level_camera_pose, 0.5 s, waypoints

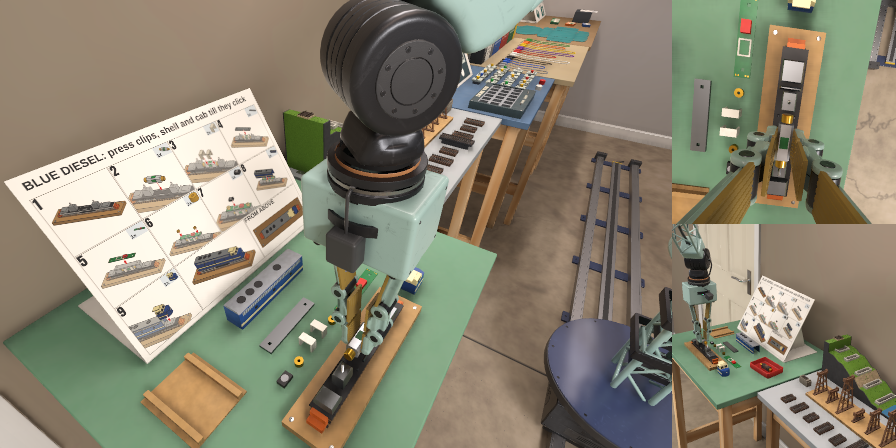R 40 415 294, 0 100 0, 84 0 -54, 17. Camera 505, 1 62 78, 100 -1 0
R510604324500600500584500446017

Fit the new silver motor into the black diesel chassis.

R510609324500600500584500446011
